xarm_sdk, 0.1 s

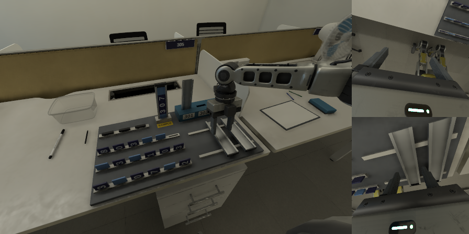R 420 -306 63, -23 1 -97, 0 -100 -1, 57. L 280 320 303, 0 0 -100, 0 -100 0, 110. Base. Head -18 42. Camera 120 -26 460, 71 -23 -67, -31 -95 0
right.set_servo_cartesian([419.9, -306.2, 62.6, -179.6, 13.4, 0.1])
right.set_gripper_position(444)
left.set_servo_cartesian([279.6, 320.3, 303.2, -180.0, 0.0, 0.0])
left.set_gripper_position(850)
base.move(0.0, 0.0, 0.0)
head.move(-17.9, 42.1)

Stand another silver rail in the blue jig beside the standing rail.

right.set_servo_cartesian([417.6, -307.8, 62.2, -179.9, 14.8, 0.0])
left.set_servo_cartesian([279.3, 320.4, 303.3, -180.0, 0.0, 0.0])
base.move(0.0, 0.1, 0.0)
